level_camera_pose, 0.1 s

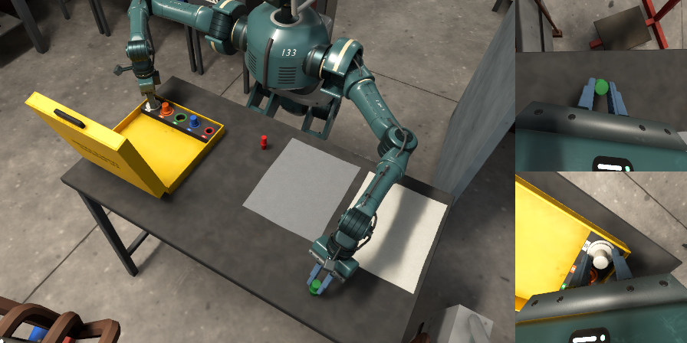R -368 995 1058, 0 100 -1, -24 1 97, 38. L 152 995 388, -35 87 -34, -70 0 72, 22. Base. Camera 1046, 0 80 60, 100 0 0
R408749514500600499476501597038 L538749347465587466430500572022 B500500500

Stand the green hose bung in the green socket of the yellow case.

R408745514500600499476501597038 L538744347465587466430501572001
